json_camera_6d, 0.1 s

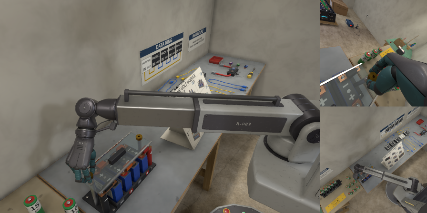R -241 235 714, 1 83 56, -17 55 -82, 21, tips 16 30 122, 24 65 123, 6 68 123, -8 29 64, -17 31 56. Base. Camera 762, 0 -83 -55
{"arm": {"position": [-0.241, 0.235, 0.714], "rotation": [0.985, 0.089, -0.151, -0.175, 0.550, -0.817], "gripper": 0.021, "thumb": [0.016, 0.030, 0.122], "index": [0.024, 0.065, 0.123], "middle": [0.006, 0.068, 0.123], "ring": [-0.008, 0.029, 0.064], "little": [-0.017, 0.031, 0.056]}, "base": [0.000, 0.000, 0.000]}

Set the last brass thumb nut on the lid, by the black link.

{"arm": {"position": [-0.239, 0.240, 0.717], "rotation": [0.985, 0.089, -0.151, -0.175, 0.549, -0.817], "gripper": 0.006, "thumb": [0.015, 0.035, 0.120], "index": [0.023, 0.064, 0.122], "middle": [0.006, 0.063, 0.121], "ring": [-0.009, 0.029, 0.064], "little": [-0.016, 0.031, 0.060]}, "base": [0.000, 0.000, 0.000]}
